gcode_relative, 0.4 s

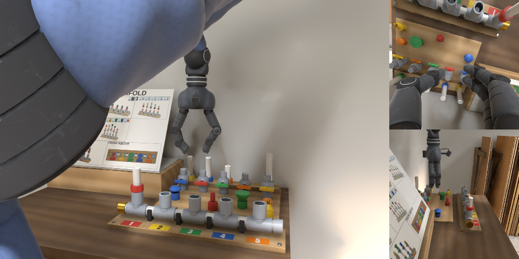R 729 -16 995, -2 2 -100, -42 91 2, 39, tips 0 -31 177, 15 30 178, -15 30 178. Camera -35 -471 1168, 85 51 -14, 51 -86 -1

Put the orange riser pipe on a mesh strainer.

G91 G1 X86.6 Y-25.4 Z-7.9 A0.1 B0.4 C21.7 S38.7
